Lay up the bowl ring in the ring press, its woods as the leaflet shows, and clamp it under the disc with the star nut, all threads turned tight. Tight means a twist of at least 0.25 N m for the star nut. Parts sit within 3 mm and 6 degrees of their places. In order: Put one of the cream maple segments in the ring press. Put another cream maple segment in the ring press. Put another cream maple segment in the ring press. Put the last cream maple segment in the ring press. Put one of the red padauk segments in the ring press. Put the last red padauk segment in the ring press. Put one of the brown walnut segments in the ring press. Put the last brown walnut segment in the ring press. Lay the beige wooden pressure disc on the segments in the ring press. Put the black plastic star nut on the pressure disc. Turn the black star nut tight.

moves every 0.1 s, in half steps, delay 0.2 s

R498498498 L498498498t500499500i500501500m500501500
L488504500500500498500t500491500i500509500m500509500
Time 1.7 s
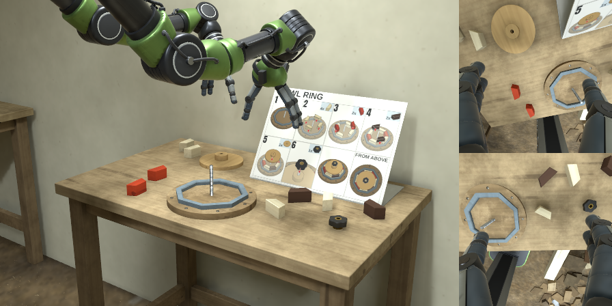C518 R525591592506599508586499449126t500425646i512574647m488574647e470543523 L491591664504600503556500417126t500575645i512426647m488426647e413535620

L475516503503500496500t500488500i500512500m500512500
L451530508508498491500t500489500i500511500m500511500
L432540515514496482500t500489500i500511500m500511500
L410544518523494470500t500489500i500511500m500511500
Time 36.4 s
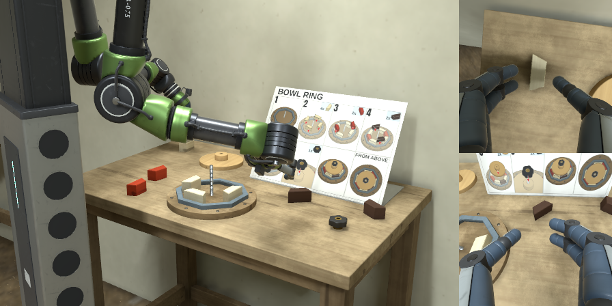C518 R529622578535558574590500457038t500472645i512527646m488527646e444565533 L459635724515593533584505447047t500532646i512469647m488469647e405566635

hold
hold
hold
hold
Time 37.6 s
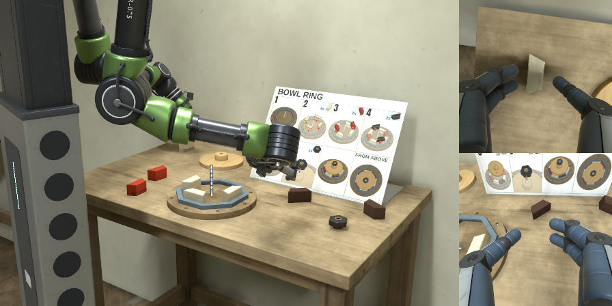C518 R529622577535557574590500457038t500472645i512527646m488527646e443565533 L460639724515593533584505447047t500532646i512469647m488469647e406565637

L500522500
hold
hold
Lt500495500i500504500m500504500
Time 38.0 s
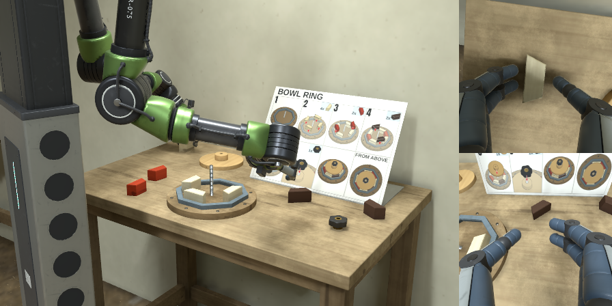C518 R529622578535557574590500457038t500472645i512527646m488527646e443565533 L461646725515593533584505447047t500532646i512469647m488469647e407565640

Lt500488500i500512500m500512500
Lt500488500i500512500m500512500
Lt500488500i500512500m500512500
Lt500497499i500502499m500502499
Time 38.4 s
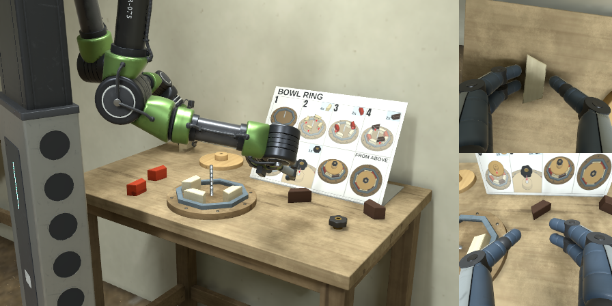C518 R529622578535557574590500457038t500472645i512527646m488527646e443565533 L461646725515593533584505447032t500525646i512476647m488476647e407565640

Lt500494497i500504498m500505498
Lt500489495i500508497m500508497
Lt500487495i500510497m500510497
Lt500489496
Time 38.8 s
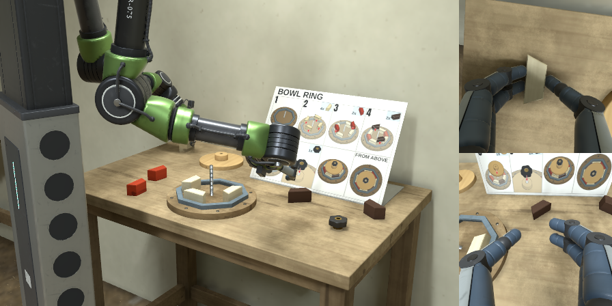C518 R529622577535557574590500457038t500472645i512527646m488527646e443565533 L461646725515593533584505447022t500520645i512480646m488480646e407565640

L498498498
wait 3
R491492514496494497500t500496500i500505500m500505500
R481484533493490494500t500494500i500507500m500507500 L498496498
R464474558485484493500 L500482498
R445470577480480490500 L501464494502502500500
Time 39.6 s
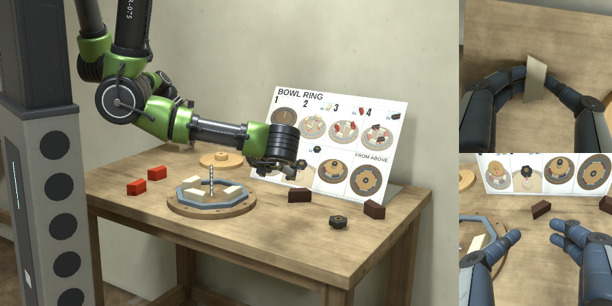C518 R529622578535558574591500458040t500471645i512528646m488528646e443565533 L461646725515593533584505447021t500519644i512481646m488481646e407565640

R427466587476480489500 L508448473502508500500
R414468589474482488500t500499500 L516440444500516500500
R405472585474488488500 L528442406500530500500
R400478577476492489500 L538448377500542500500
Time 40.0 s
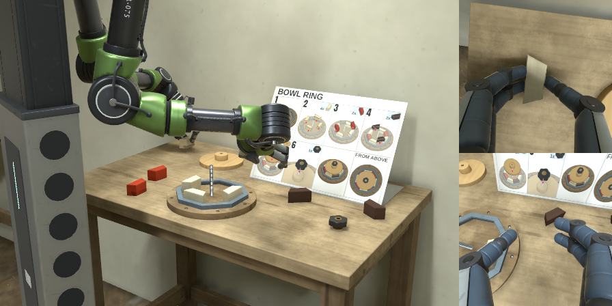C518 R522618589531564571594491467050t500466645i512533646m488533646e438563527 L461642724515593533584506446021t500519644i512481646m488481646e407565638

R398484571480496490500 L543460360500554500500
R397488565484498490500 L546470354500564500500
R393494562487500491500 L547480352498572500500
R390498557491502492500 L546486354498576500500
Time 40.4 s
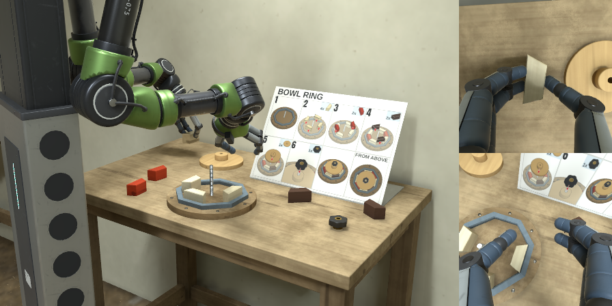C518 R508614601531571563595482474051t500465645i512533646m488533646e437561512 L466634709520593530574506433021t500519644i512481646m488481646e403566627

R387502554497506495500 L544490356498578500500
R384506550502506498500 L546492358498580500500
R376512546509508504500 L546496358498582500500
R371518541513508507500 L546498358498580500500
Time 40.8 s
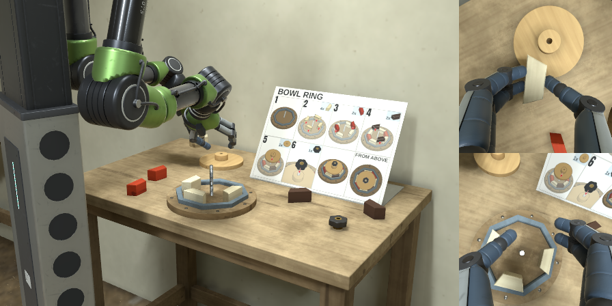C518 R489614612536574556593474475051t500465645i512533646m488533646e447559500 L475630682531593519537507407021t500519644i512481646m488481646e399567621

R364528535516508511500 L546502356498578500500
R359536530517506516500 L548504357498576500500
R353548521516502522500 L548508355498570500500
R351560508514498523500 L548510357498564500500
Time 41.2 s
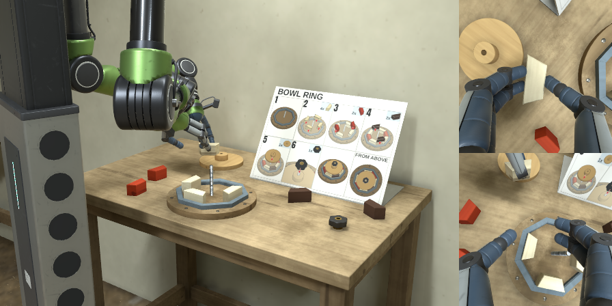C518 R469616620537572558592478468051t500465645i512533646m488533646e462560496 L483630659536593504493507400021t500519644i512481646m488481646e397566620

R360572494508492522500 L545516362498554500500
R375576480502488519500 L540518374498544500500
R405570474497488514500 L534520397498532500500
R434556474496490509500 L524520423498520500500
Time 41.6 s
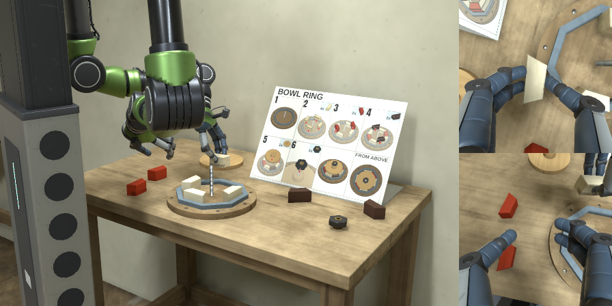C518 R445625622530571564594490467051t500465645i512533646m488533646e473561503 L490632635534594490457506410021t500519644i512481646m488481646e400567623

R463538480 L515514456
R480520488498496502500 L506508479
L502502492498502500500
hold
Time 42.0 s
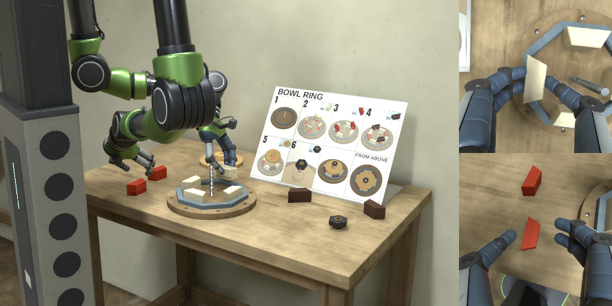C518 R432635618522574564596496472051t500465645i512533646m488533646e476562508 L495635621532594485445506417021t500519644i512481646m488481646e404566624

hold
hold
hold
L496510501
L493520503500498502500
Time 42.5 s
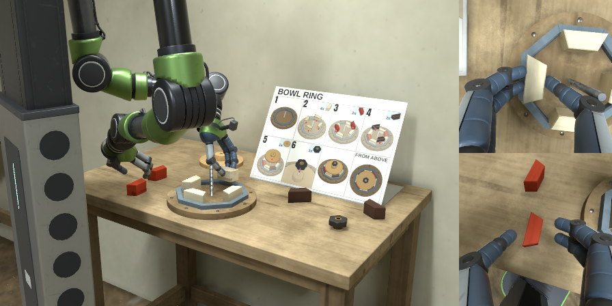C518 R431636618521574564596496473051t500465645i512533646m488533646e477562508 L496635620532593484444506417021t500519644i512481646m488481646e405566624

L493528503
L498528502
L500526502500500502500
L500520500
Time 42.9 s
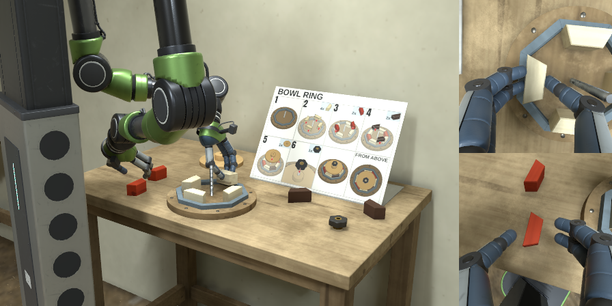C518 R431636618521574564596496473051t500465645i512533646m488533646e477562508 L495639620531594484444505417021t500519644i512481646m488481646e405566624

L500512500
L498506500t500490497m500510496
hold
hold
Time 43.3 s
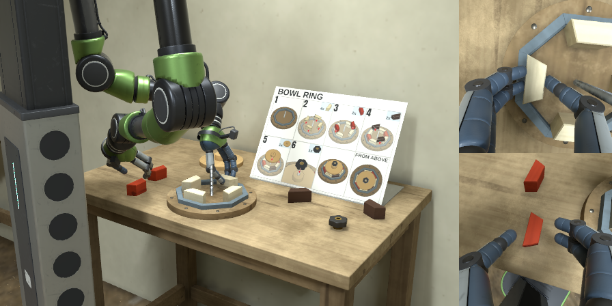C518 R431636618521574564596496473051t500465645i512533646m488533646e477562508 L495642621531594484444504417021t500519644i512481646m488481646e407566625

R502512509 Lt500492498i500507498m500507498
R505528517500502500500 Lt500497499i500502499m500502499
R505544524 Lt500501500i500499500m500499500
R503554523 Lt500502500i500498500m500498500
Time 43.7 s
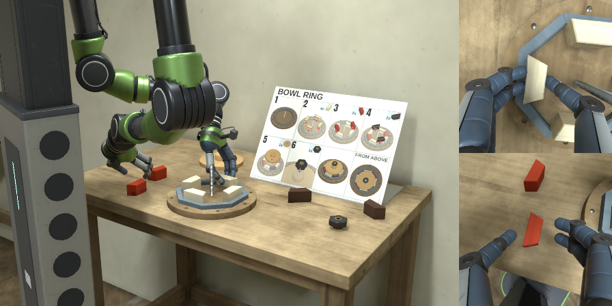C518 R432637618521574564596496473051t500465645i512533646m488533646e476563508 L495642621531594484444504417022t500520645i512481646m488481646e407566625

R503552517 Lt500503500i500497500m500497500
R500542508498502500500 Lt500504500i500495500m500496500
R500526502 Lt500505500i500495500m500495500
hold
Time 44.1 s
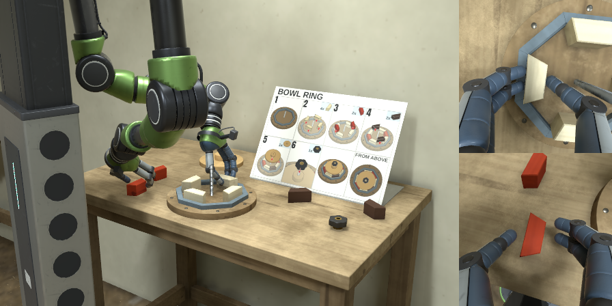C518 R433645622522574564596496472051t500465645i512533646m488533646e473564513 L495642621531594484444504417027t500523645i512478646m488478646e407566625

R498504498500500500500
Rt500504500i500496500m500496500 Lt500501500
Rt500512500i500489500m500489500
Rt500512500i500489500m500489500
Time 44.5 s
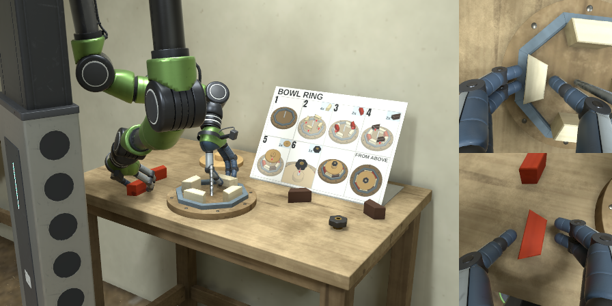C518 R433648622522574563596496471051t500465645i512533646m488533646e472565515 L495642621531594484444504417036t500527645i512474646m488474646e407566625

Rt500512500i500489500m500489500
Rt500510500i500489500m500489500
Rt500503499i500499500m500499500
Rt500505497i500497498m500498498
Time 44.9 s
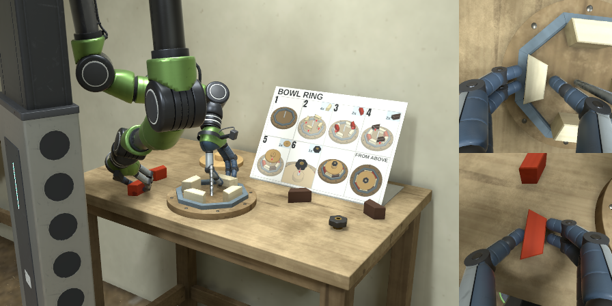C518 R433648622522574563596496472025t500479646i512522646m488521646e472565515 L495642621531594484444504417036t500527645i512474646m488474646e407566625

Rt500510495i500493497m500494497
Ri500492497
Rt500510497i500490497m500491498
R500498500
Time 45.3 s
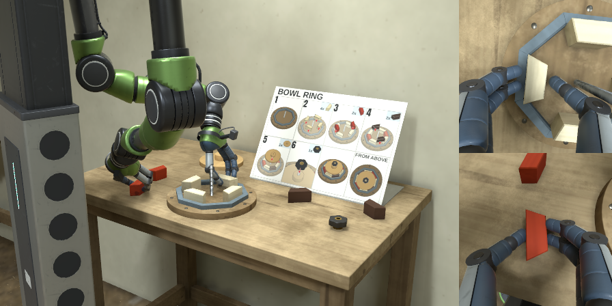C518 R433648622522574563596496472022t500482644i512521646m488520646e472565514 L495642621531594484444504417036t500527645i512474646m488474646e407566625

hold
hold
hold
R498484500 L498480500
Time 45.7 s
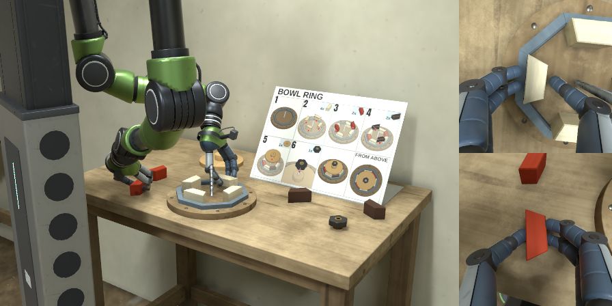C518 R433648622522574563596495472021t500482644i512520646m488519646e472565514 L495642621531594484444504417036t500527645i512474646m488474646e407566625

R498466498500498500500 L498462500
R507444493500494500500 L498440502501498496500
R521432486500488500500 L492430511500496492500
R542430476500482498500 L480420537501486484500
R558436465500476498500 L464418568501474478500
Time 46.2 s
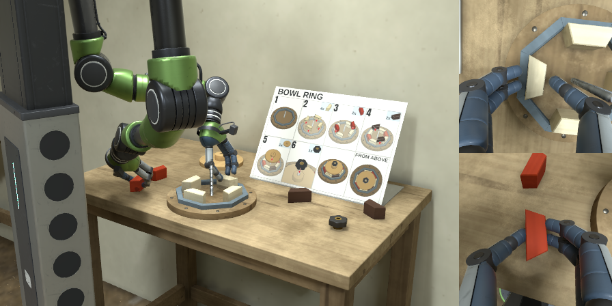C518 R433644622522574563596496472021t500481644i512520646m488519646e473564512 L495639621531594484444504417036t500527645i512474646m488474646e405566624

R570450459500470498500 L451422600499462475500
R572460458502466500500 L441432619497454475500
R574472458504466501500 L437442628496450479500
R572480460504466501500 L436452632496446481500
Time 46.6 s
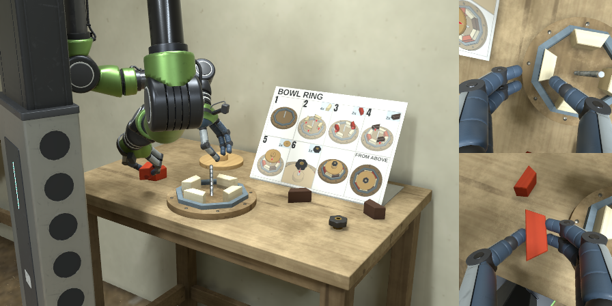C518 R442633617514575565599495484021t500482644i512520646m488519646e471561500 L491624630542590489455510411036t500527645i512474646m488474646e395566621

R574490458502468498500 L436458634496446481500
R576498460502470498500 L437464636496446479500
R574506458500476498500 L437468638496448479500
R569514461500480500500 L434472640499448477500
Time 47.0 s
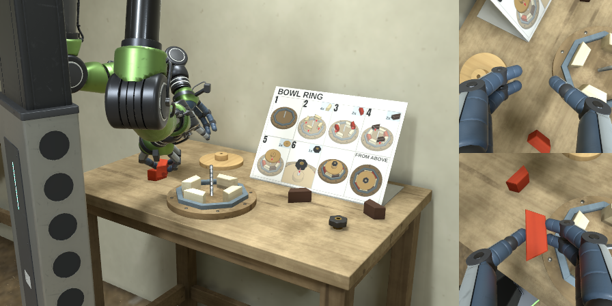C518 R452629611502574567600496502021t500482644i512520646m488519646e456558494 L482616649553585498480510403036t500527645i512474646m488474646e389565613

R557518469498486498500 L434472642499450477500
R544522476498490498500 L433474646501452476500
R528518485 L433476647503456476500
R514510493 L432478651504460478500
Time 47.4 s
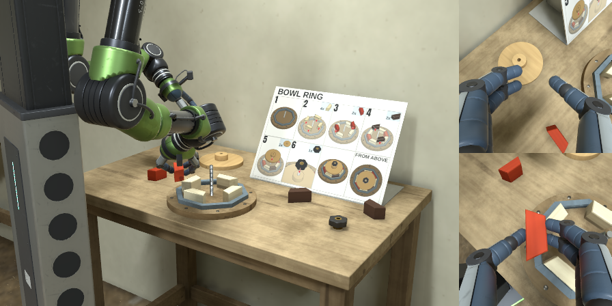C518 R465630604492573568599495516021t500482644i512520646m488519646e443559501 L471610674563576515514508401036t500527645i512474646m488474646e392565608

L430478653504464478500
L429480655504466478500
L429482655504470480500
L429482655506474483500
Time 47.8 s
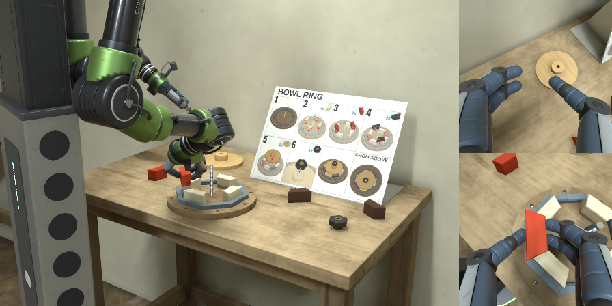C518 R468633602491573567598495519021t500482644i512520646m488519646e442560504 L460606699567568530537506407036t500527645i512474646m488474646e399566614

L433484647503478486500
L438486634502482490500
L449490608499486494500
L463492578499490496500
